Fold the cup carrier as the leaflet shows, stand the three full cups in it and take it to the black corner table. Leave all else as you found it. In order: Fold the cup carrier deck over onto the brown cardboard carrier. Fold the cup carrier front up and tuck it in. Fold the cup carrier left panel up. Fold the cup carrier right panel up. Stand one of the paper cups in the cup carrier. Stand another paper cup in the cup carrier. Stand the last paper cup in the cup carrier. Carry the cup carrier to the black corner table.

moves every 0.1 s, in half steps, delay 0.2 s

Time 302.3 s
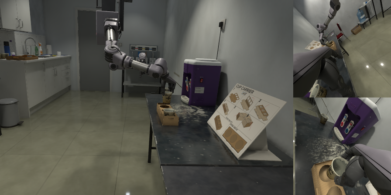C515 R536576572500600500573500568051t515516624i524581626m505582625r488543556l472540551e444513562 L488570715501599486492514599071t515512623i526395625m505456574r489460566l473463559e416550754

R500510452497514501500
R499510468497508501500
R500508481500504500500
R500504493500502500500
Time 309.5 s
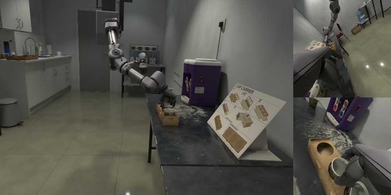C515 R536594555500600500583500556051t515516624i524581626m505582626r488543556l472540551e450520569 L488570715501599486492514599071t515512623i526395625m505456574r489460566l473463559e416550754

hold
hold
Rt500506500i500497500m500498500r500500501l500499501
Rt500493502i501507502m500507501r500499504l500498504
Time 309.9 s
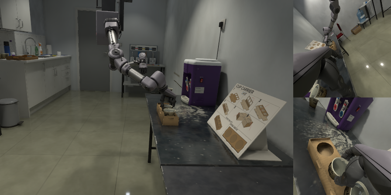C515 R536594555500600500583500556051t515516624i524581626m505582626r488543556l472540551e450520569 L488570715501599486492514599071t515512623i526395625m505456574r489460566l473463559e416550754

Rt500479500i502519500m500519500r500499505l500499504
Rt500474498i502522498m500522499r500497507l501498506
Rt500478497m500517499r500498507l500499506
Ri501508498r500499505l500499504
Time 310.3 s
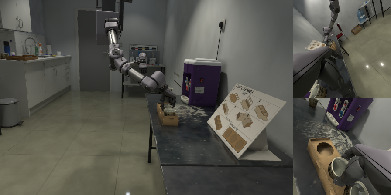C515 R536594555500600500583500556075t515504626i525594627m505594626r488542560l473539554e450520568 L488570715501599486492514599071t515512623i526395625m505456574r489460566l473463559e416550754

Rl500500502
hold
hold
hold
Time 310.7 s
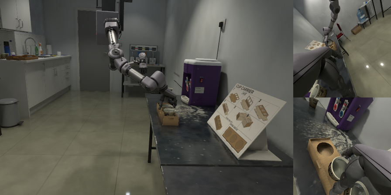C515 R536594555500600500583500556096t515487623i526606624m505606625r489540566l473538559e450520568 L488570715501599486492514599071t515512623i526395625m505456574r489460566l473463559e416550754

R500498500
R500496500
R500494500
R500494500
